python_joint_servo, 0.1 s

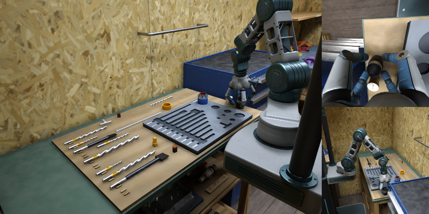R joints 70 -45 20 127 11 28 -76, 390 -349 49, 0 -19 -98, 71 69 -13, 56, tips 0 -38 157, 38 0 157, 0 38 157, -37 0 157. Torso joints 579. Base. Camera -178 757 567, 67 -62 -42, -69 -73 -3
arm.servo_j([1.213, -0.777, 0.344, 2.222, 0.197, 0.486, -1.319])
arm.gripper.move(0.056)
arm.move_thumb(0.000, -0.038, 0.157)
arm.move_index(0.038, 0.000, 0.157)
arm.move_middle(0.000, 0.038, 0.157)
arm.move_ring(-0.037, 0.000, 0.157)
torso.move(0.579)
base.move(0.000, 0.000, 0.000)

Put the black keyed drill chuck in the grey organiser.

arm.servo_j([1.213, -0.778, 0.342, 2.223, 0.198, 0.486, -1.318])
arm.gripper.move(0.048)
arm.move_thumb(0.000, -0.034, 0.157)
arm.move_index(0.033, 0.000, 0.157)
arm.move_middle(0.000, 0.033, 0.157)
arm.move_ring(-0.034, 0.000, 0.157)
